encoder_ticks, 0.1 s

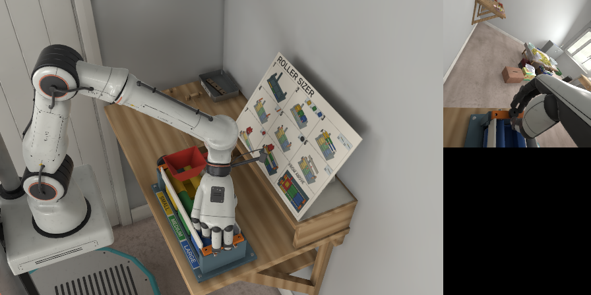R joints 22 10 113 -63 79 93, 452 -301 119, 0 0 -100, -46 -89 0, 18, tips 15 47 175, 34 87 177, 8 86 176, -14 60 80, -31 60 72. Torso joints 454. Base. Camera 135 -996 1232, 29 65 -71, 92 -39 2
2295,2166,3332,1331,2952,3107,18,15,47,175,34,87,177,8,86,176,-14,60,80,-31,60,72,454,0,0,2048

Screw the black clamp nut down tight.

2298,2223,3259,1336,3072,3155,3,27,67,170,32,80,175,8,79,174,-15,62,79,-31,60,72,454,0,0,2048
